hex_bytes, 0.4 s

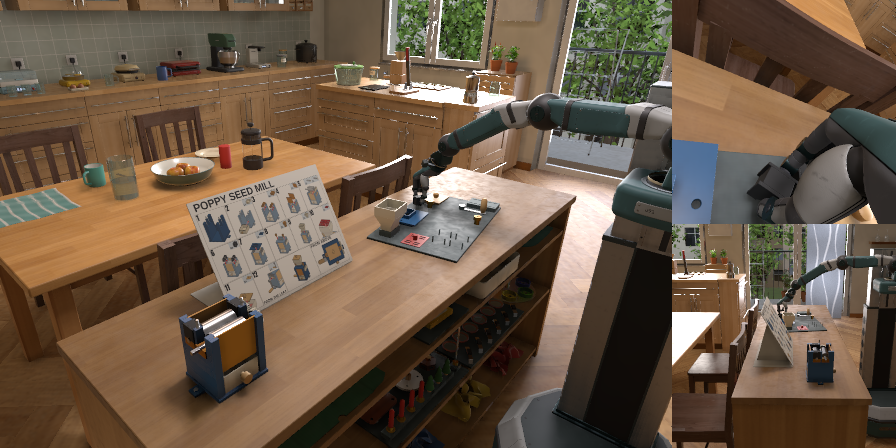R 306 627 1591, -7 98 -18, -41 14 90, 9, tips 15 30 125, 15 64 126, 6 44 71. Base. Camera 1474, 0 42 91, 100 -1 0

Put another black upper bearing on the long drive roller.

60453A6BD7FC806888FFF8008008008008008008018027D7800800800
